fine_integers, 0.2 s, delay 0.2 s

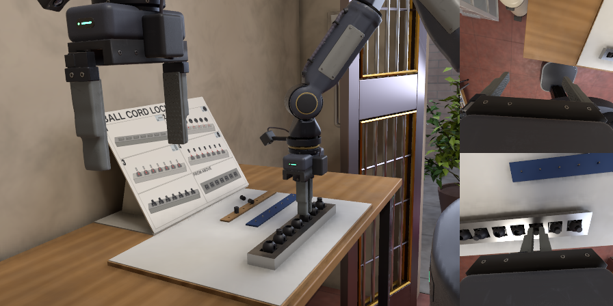R 434 -194 57, 0 0 -100, -8 -100 0, 11. L 418 342 297, 0 0 -100, 0 -100 0, 110. Camera 151 675 369, 45 -87 -20, -89 -45 -5
43379,-19365,5748,31347,-1303,43,1050,41781,34178,29657,-31416,-1,38,11000

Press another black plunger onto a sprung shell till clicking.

43353,-19360,5966,31392,-1308,-45,2264,41760,34156,29725,-31411,-1,15,11000
